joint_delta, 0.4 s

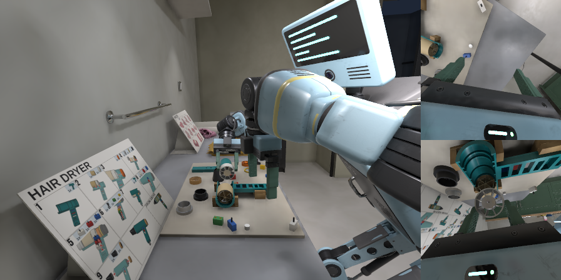R joints 122 33 -84 91 -58 57 -50, 550 -7 129, -8 75 -65, -99 -15 -6, 57. L joints 153 57 -94 117 -67 101 -98, 430 265 202, -1 0 -100, -34 94 0, 110. Torso joints 291. Base. Camera 441 748 424, 21 -95 -23, -98 -21 -5

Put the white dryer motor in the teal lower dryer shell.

R435491508465539463441496 L499501499501499499500500 T501 B500500500
